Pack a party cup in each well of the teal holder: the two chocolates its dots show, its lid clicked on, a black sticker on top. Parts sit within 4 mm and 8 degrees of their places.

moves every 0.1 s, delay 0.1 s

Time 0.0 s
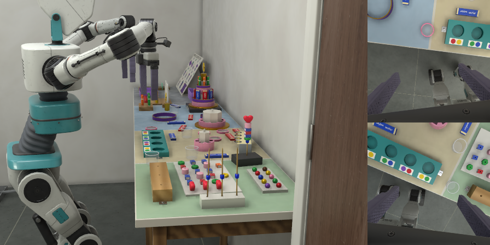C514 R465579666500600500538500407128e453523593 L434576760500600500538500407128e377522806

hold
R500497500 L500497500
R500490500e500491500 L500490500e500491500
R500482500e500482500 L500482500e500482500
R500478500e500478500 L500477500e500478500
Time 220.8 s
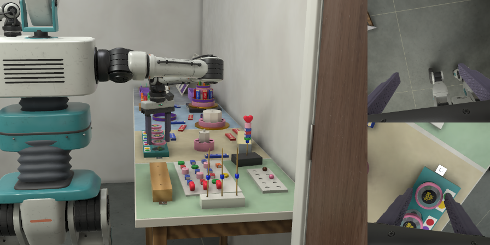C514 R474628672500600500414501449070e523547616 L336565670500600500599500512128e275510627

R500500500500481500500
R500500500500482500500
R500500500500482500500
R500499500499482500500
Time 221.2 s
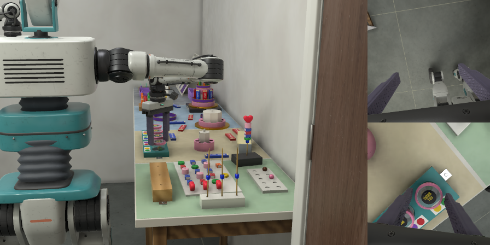C514 R474628672500600500432501427070e523547616 L336565670500600500599500512128e275510627

R500499500499482500500
R500500500500482500500
R500500500500482500500
R500500500500481500500
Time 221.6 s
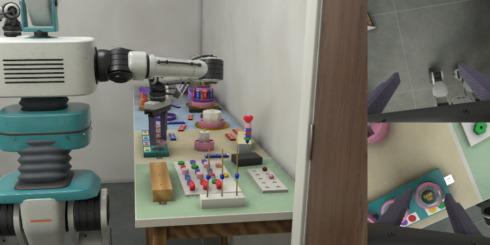C514 R474628672500600500455500411070e523547616 L336565670500600500599500512128e275510627

R500500500500481500500
R500500500500482500500
R500500500500482500500
R500500500500482500500
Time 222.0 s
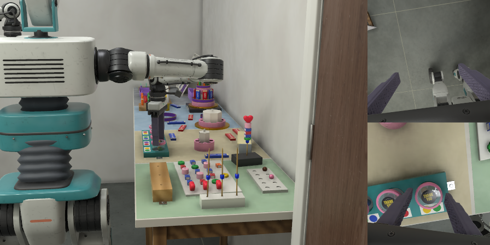C514 R474628672500600500482500402070e523547616 L336565670500600500599500512128e275510627

R500500500500483500500
R500500500500486500500
R500500499500490500500
R500500499500494500500
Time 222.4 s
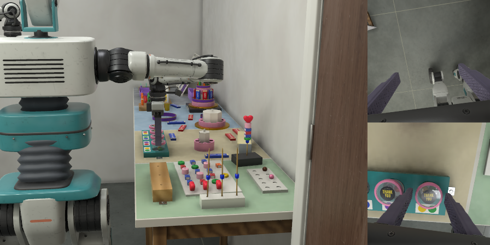C514 R474628672500600500507500400070e523547616 L336565670500600500599500512128e275510627

R500500500
hold
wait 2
R500500500500501500484
hold
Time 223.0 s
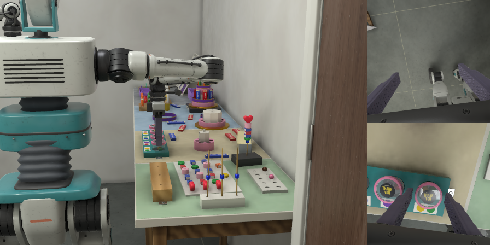C514 R474628672500600500512500401070e523547616 L336565670500600500599500512128e275510627

hold
hold
hold
hold
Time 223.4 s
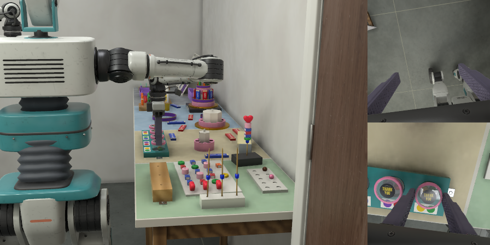C514 R474628672500600500511500401059e523547616 L336565670500600500599500512128e275510627

hold
R500500500500500500493
R500500500500500500504
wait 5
R500500500500505500500
R500500500500510500500
R500499500500508500500
R499497500500503499500
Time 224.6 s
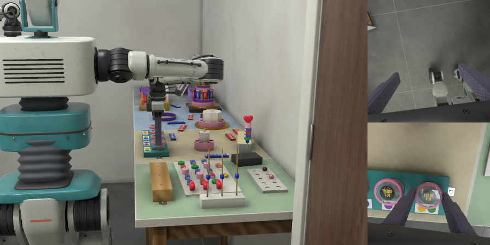C514 R474628672500600500504500400059e523547616 L336565670500600500599500512128e275510627

hold
hold
R501502500
R501503500500500501511
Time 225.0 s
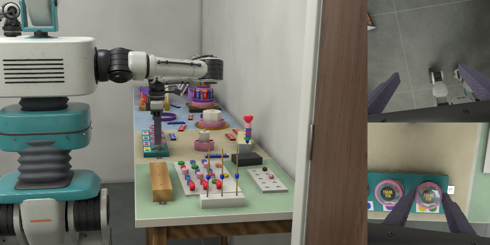C514 R474627672501600500501500400059e523547617 L336565670500600500599500512128e275510627

hold
R500501500
hold
hold
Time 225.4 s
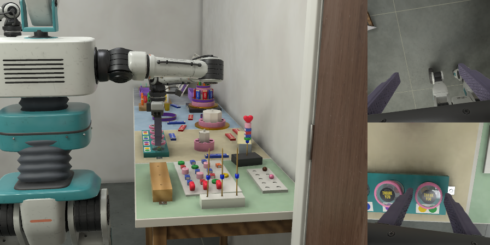C514 R474628672500600500501500400070e523547616 L336565670500600500599500512128e275510627

hold
R500499500
R500499500500500500484
hold
hold
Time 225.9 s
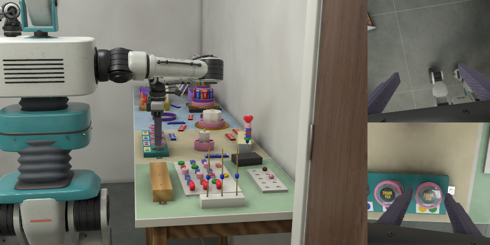C514 R474628672500600500501500400070e523547616 L336565670500600500599500512128e275510627

hold
hold
hold
hold
R500500500500500500493
R500500500500500500504
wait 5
R500499500
R500498500500500499500
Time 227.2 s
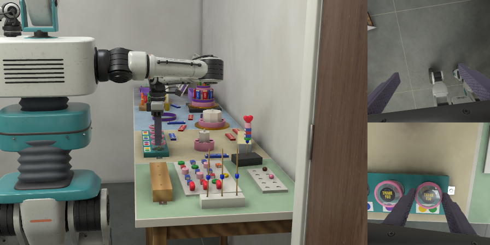C514 R474628672500600500501500400059e523547616 L336565670500600500599500512128e275510627

R500498500
hold
R500501500
R500503500500500501511
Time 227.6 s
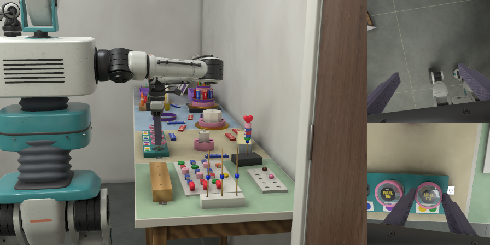C514 R474627672501600500501500400059e523547616 L336565670500600500599500512128e275510627

hold
hold
hold
hold
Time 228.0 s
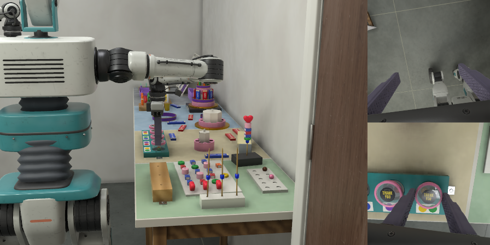C514 R474628672500600500501500400064e523547616 L336565670500600500599500512128e275510627

hold
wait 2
R500488500
R500475500500500500503
R500463500
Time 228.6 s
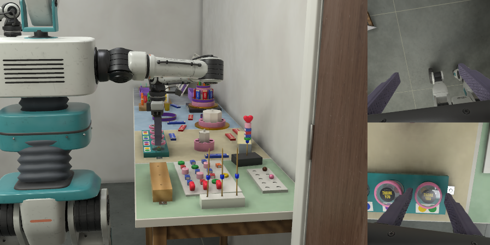C514 R474626672500600500501500400070e523546616 L336565670500600500599500512128e275510627

R500458500500500500505
R500457501
R500459500499500500506
R500467500
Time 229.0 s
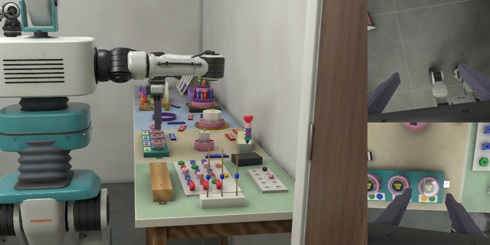C514 R474609672500600501501501400075e523543615 L336565670500600500599500512128e275510627

R500477500
R500488500
hold
hold
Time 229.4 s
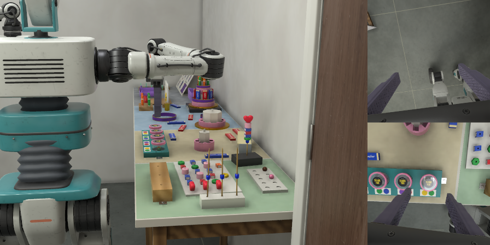C514 R474598672500600500501500400076e523543616 L336565670500600500599500512128e275510627

hold
hold
hold
hold
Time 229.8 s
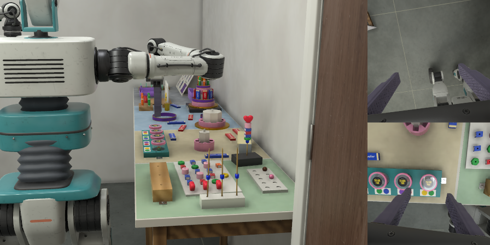C514 R474598672500600500501500400076e523543616 L336565670500600500599500512128e275510627

hold
hold
hold
hold
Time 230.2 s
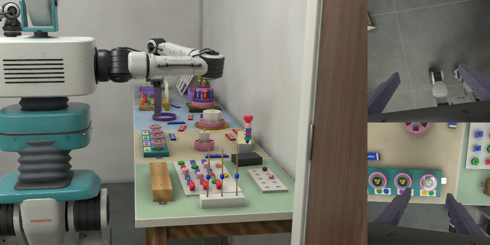C514 R474598672500600500501500400076e523543616 L336565670500600500599500512128e275510627

done
